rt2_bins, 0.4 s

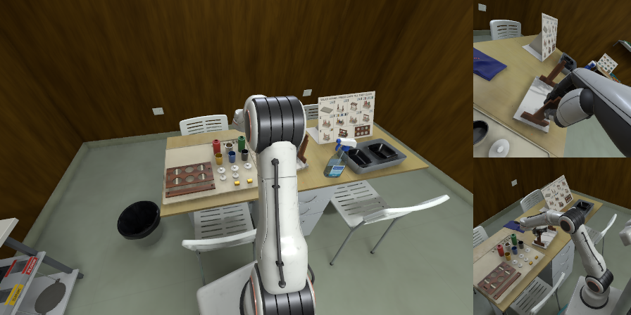R 610 -334 148, 2 -13 -99, -11 -99 13, 6, tips 20 50 177, 34 76 179, 10 78 177, -14 61 79, -31 60 72. Base. Head -24 43. Camera 17 122 794, 66 -29 -69, -40 -91 0

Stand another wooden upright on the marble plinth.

0 128 127 130 128 128 128 199 128 117 128 128 142 128 127 140 129 128 125 135 128 126 134 128 128 128 128 128
